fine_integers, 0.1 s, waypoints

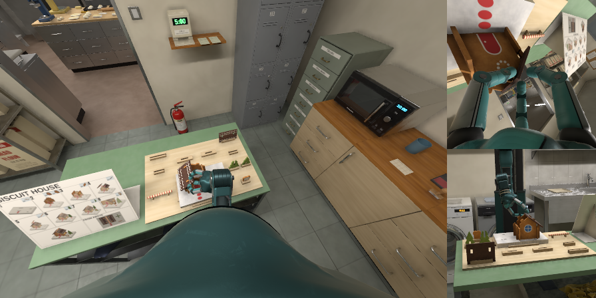R 392 138 164, 25 77 -58, -18 63 76, 22, tips 0 -20 152, 17 10 152, -17 10 152. Base. Camera 103 -1 819, 59 -1 -81, -2 -100 0
39163,13821,16419,-776,25440,12334,2225,0,-1973,15246,1660,958,15232,-1677,968,15225,0,0,0

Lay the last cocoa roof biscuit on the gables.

39384,12036,18246,-788,25397,12402,2295,0,-2104,15244,1789,1067,15238,-1828,1088,15224,-6,0,5
